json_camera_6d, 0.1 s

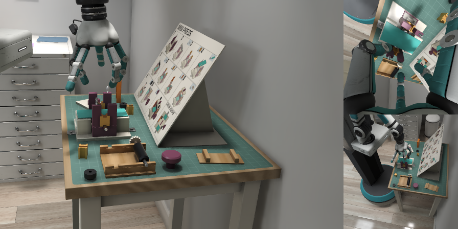R -178 -90 929, 4 93 37, 99 1 -14, 69, tips 0 -43 147, 112 -36 129, 25 34 147, -25 34 147, -113 -36 129. Base. Camera 411, 7 -93 -35
{"arm": {"position": [-0.178, -0.090, 0.929], "rotation": [0.139, -0.372, 0.918, 0.989, 0.013, -0.145], "gripper": 0.069, "thumb": [0.000, -0.043, 0.147], "index": [0.112, -0.036, 0.129], "middle": [0.025, 0.034, 0.147], "ring": [-0.025, 0.034, 0.147], "little": [-0.113, -0.036, 0.129]}, "base": [0.000, 0.000, 0.000]}

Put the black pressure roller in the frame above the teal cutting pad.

{"arm": {"position": [-0.165, -0.093, 0.912], "rotation": [0.408, -0.390, 0.825, 0.901, 0.024, -0.434], "gripper": 0.049, "thumb": [0.000, -0.032, 0.147], "index": [0.113, -0.037, 0.129], "middle": [0.018, 0.025, 0.147], "ring": [-0.018, 0.024, 0.147], "little": [-0.113, -0.037, 0.129]}, "base": [0.000, 0.000, 0.000]}
